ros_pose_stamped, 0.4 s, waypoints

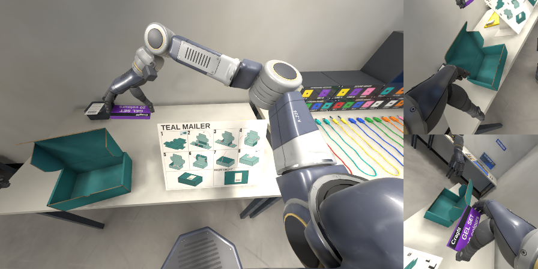R 523 122 1105, 1 16 -99, 8 98 16, 96, tips 15 -21 118, 21 110 120, 4 108 125, -13 107 122, -28 104 103. L 358 534 1002, 6 -6 -100, -75 66 -8, 96, tips 15 12 123, 21 -105 125, 4 -107 125, -12 -107 122, -27 -103 103. Base. Camera 110 -18 1390, 65 -17 -74, -25 -97 0
right_pose: {position: {x: 0.5229, y: 0.1222, z: 1.1055}, orientation: {x: 0.038, y: 0.996, z: 0.079, w: 0.004}}
right_gripper: {position: 0.0960}
right_thumb: {thumb_x: 0.0152, thumb_y: -0.0212, thumb_z: 0.1180}
right_index: {index_x: 0.0210, index_y: 0.1098, index_z: 0.1205}
right_middle: {middle_x: 0.0039, middle_y: 0.1078, middle_z: 0.1253}
right_ring: {ring_x: -0.0129, ring_y: 0.1074, ring_z: 0.1220}
right_little: {little_x: -0.0279, little_y: 0.1037, little_z: 0.1026}
left_pose: {position: {x: 0.3583, y: 0.5338, z: 1.0019}, orientation: {x: -0.411, y: 0.911, z: -0.039, w: 0.018}}
left_gripper: {position: 0.0960}
left_thumb: {thumb_x: 0.0147, thumb_y: 0.0121, thumb_z: 0.1230}
left_index: {index_x: 0.0211, index_y: -0.1046, index_z: 0.1246}
left_middle: {middle_x: 0.0036, middle_y: -0.1067, middle_z: 0.1250}
left_ring: {ring_x: -0.0123, ring_y: -0.1067, ring_z: 0.1217}
left_little: {little_x: -0.0275, little_y: -0.1030, little_z: 0.1030}
base: {forward: 0.0000, left: 0.0000, turn_left: 0.000}

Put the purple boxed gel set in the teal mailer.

right_pose: {position: {x: 0.4417, y: 0.1593, z: 1.0513}, orientation: {x: 0.047, y: 0.996, z: 0.070, w: 0.002}}
right_thumb: {thumb_x: 0.0121, thumb_y: -0.0156, thumb_z: 0.1190}
right_index: {index_x: 0.0210, index_y: 0.1093, index_z: 0.1208}
right_middle: {middle_x: 0.0046, middle_y: 0.1003, middle_z: 0.1265}
right_ring: {ring_x: -0.0127, ring_y: 0.1017, ring_z: 0.1236}
right_little: {little_x: -0.0281, little_y: 0.1043, little_z: 0.1026}
left_pose: {position: {x: 0.3580, y: 0.5331, z: 1.0022}, orientation: {x: -0.411, y: 0.911, z: -0.038, w: 0.018}}
left_gripper: {position: 0.0955}
left_thumb: {thumb_x: 0.0147, thumb_y: 0.0123, thumb_z: 0.1233}
left_index: {index_x: 0.0219, index_y: -0.1071, index_z: 0.1235}
left_middle: {middle_x: 0.0036, middle_y: -0.1067, middle_z: 0.1249}
left_ring: {ring_x: -0.0127, ring_y: -0.1066, ring_z: 0.1221}
left_little: {little_x: -0.0278, little_y: -0.1042, little_z: 0.1022}
base: {forward: 0.0000, left: 0.0005, turn_left: 0.000}
